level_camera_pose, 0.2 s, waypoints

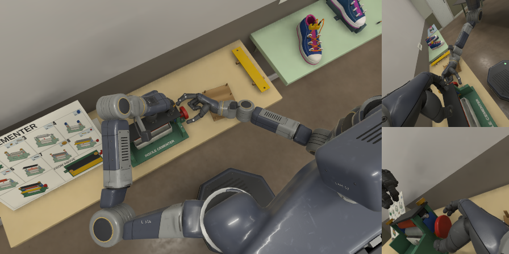R -1 998 394, -86 23 -45, -49 -14 86, 68, tips 15 5 124, 24 88 126, 7 88 126, -10 41 63, -22 39 58. L -79 860 323, 1 100 0, -82 1 -57, 35, tips 15 -22 124, 23 -72 125, 6 -72 125, -10 -40 66, -22 -39 59. Base. Camera 1908, 2 95 32, 100 -2 0
R500749349414523455451486586068t500500500i500500500m500500500r500500500l500500500 L480715331501600500418501443035t500500500i500500500m500500500r500500500l500500500 B500500500

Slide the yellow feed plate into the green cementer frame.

Rm500501500r500500502l501500502 L480715331501600500418501443036t500499500
